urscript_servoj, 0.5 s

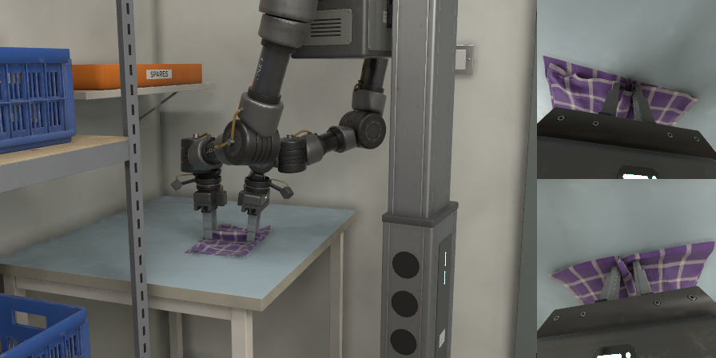R joints 4 -7 -61 78 29 -79 16, 310 60 797, 12 3 -99, -30 95 -1, 24. L joints 14 1 -23 72 -53 -81 -88, 419 95 798, -1 -1 -100, 30 -95 1, 24. Torso joints 945. Base. Camera -532 1389 1236, 50 -85 -18, -86 -51 -1
servoj([0.0672, -0.1178, -1.0684, 1.3543, 0.4988, -1.3834, 0.2718]) # right
rq_move(200) # right
servoj([0.2389, 0.0133, -0.4008, 1.2632, -0.9267, -1.4216, -1.5280]) # left
rq_move(199) # left
set_torso([0.945])
set_base([0.000, 0.000, 0.0000])

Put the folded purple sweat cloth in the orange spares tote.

servoj([0.0732, -0.1165, -1.0670, 1.3390, 0.4399, -1.3737, 0.3299]) # right
servoj([0.2438, 0.0243, -0.4184, 1.2497, -0.9121, -1.4002, -1.5297]) # left
set_base([0.000, 0.000, 0.0002])
